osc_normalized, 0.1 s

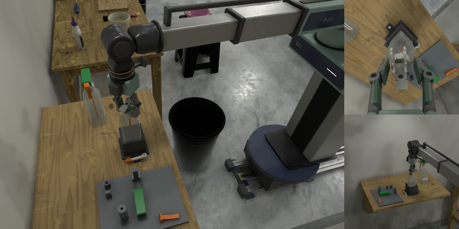R 925 152 991, 0 0 -100, -72 69 0, 47. Camera 954 719 1543, -20 -67 -72, -96 28 1

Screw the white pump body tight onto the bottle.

[0.000, 0.000, 0.000, 0.000, 0.000, 0.000, 0.86]
